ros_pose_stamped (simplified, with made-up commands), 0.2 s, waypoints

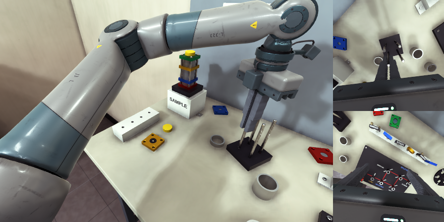R 365 -374 239, 0 0 -100, 0 -100 0, 128. L 537 -39 109, 0 0 -100, -77 -64 0, 7. Base. Head 23 35. Camera 135 33 396, 76 32 -57, 39 -92 0
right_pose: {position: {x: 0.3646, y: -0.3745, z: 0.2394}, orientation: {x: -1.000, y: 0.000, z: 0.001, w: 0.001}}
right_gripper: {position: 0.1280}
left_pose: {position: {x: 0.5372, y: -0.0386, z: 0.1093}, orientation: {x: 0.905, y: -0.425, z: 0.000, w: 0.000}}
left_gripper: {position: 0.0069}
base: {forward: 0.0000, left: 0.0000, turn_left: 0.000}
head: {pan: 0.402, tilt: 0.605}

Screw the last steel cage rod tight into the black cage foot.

right_pose: {position: {x: 0.3648, y: -0.3744, z: 0.2393}, orientation: {x: -1.000, y: 0.000, z: 0.001, w: 0.000}}
left_pose: {position: {x: 0.5367, y: -0.0388, z: 0.1067}, orientation: {x: 0.922, y: -0.387, z: 0.002, w: 0.003}}
left_gripper: {position: 0.0000}
base: {forward: 0.0001, left: -0.0001, turn_left: 0.000}
